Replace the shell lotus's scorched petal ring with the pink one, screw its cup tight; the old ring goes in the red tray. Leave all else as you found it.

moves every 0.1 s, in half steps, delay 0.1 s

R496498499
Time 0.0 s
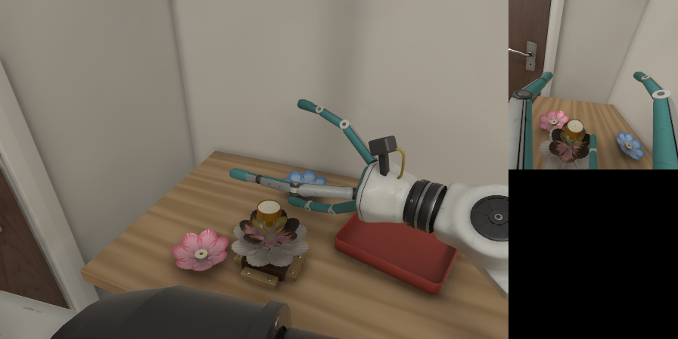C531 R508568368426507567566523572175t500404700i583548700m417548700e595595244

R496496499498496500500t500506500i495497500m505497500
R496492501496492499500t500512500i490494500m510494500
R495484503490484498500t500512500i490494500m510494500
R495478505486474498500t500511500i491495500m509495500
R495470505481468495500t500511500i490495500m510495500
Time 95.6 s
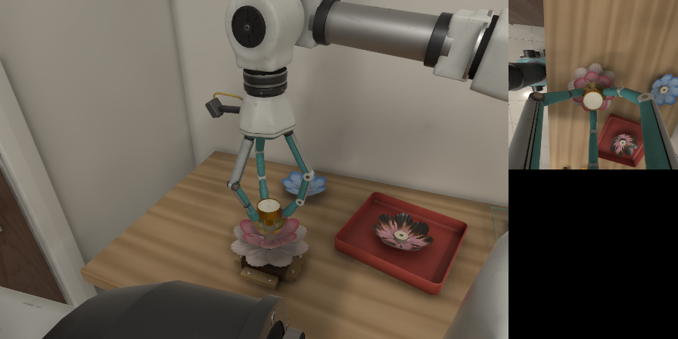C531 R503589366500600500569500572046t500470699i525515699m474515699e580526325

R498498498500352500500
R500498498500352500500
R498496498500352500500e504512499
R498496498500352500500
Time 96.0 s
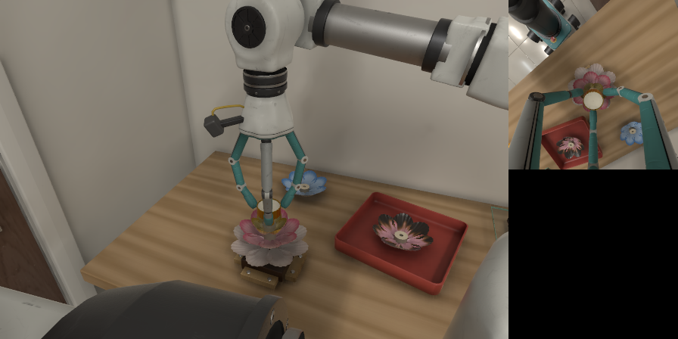C531 R503589366500600500494500600046t500470699i525515699m474515699e580529325

R498498498500376500500
R498498498500420500500
hold
hold
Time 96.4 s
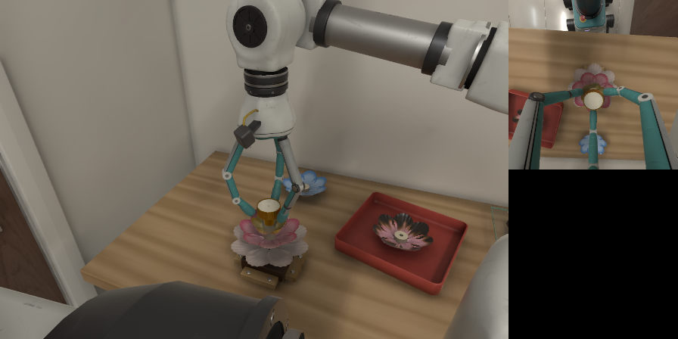C531 R503589366500600500437500577046t500470699i525515699m474515699e581530325

Rt500505500i496498500m504498500
Rt500510500i491495500m509495500
Rt500504499i494496499m506496499
Rt500510496i485491495m515491495
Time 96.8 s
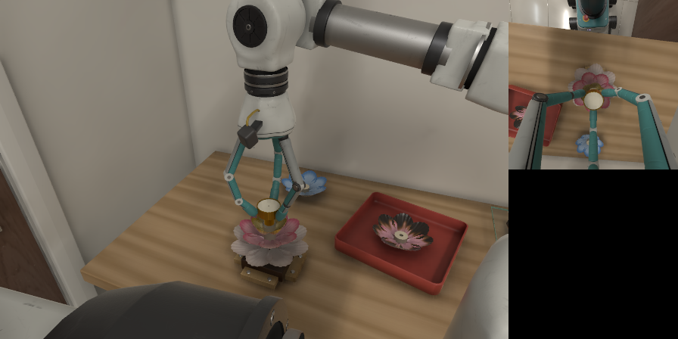C531 R503589366500600500434500575037t500476700i521512700m478513700e581531325

Rt500518493i476486490m525486490
Rt500520494i474485490m527485490
R498498498500524498500m526485490
R496498497500568500500
R496498499500610500500e503490496
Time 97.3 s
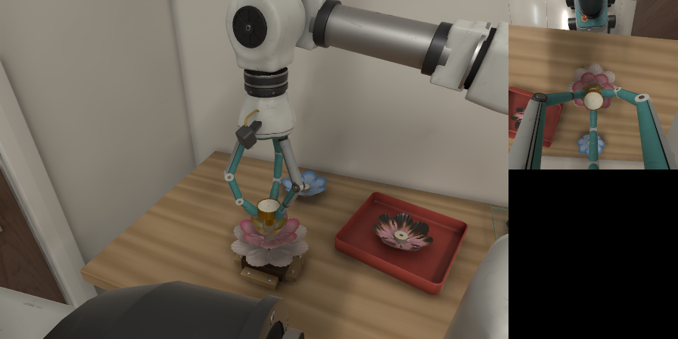C531 R503589366500600500439500579034t500477698i520511699m480513699e581531325

R496498497500634500500i474486490m525483490
R496498497500644500500
R496498497500646500500
R496498499500648500500
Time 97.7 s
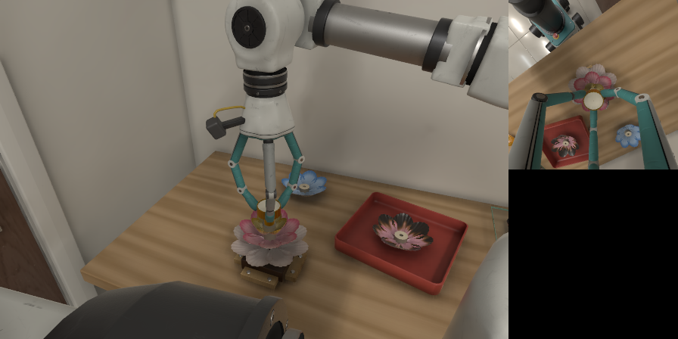C531 R503589366500600500506500600034t500477698i520511699m480513699e581529325

R496498499500648500500e501484496
R496498499500648500500
R496498499500648500500
R496498499500648500500t500518495i473487490m525483490
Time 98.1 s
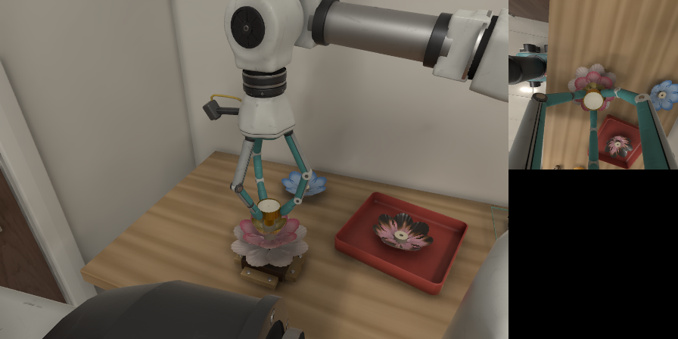C531 R503589366500600500577500563034t500477698i520511699m480513699e580526325

R496498499500648500500
R496498499500646500500e503484494
R496498499500646500500
R498498500500648500500
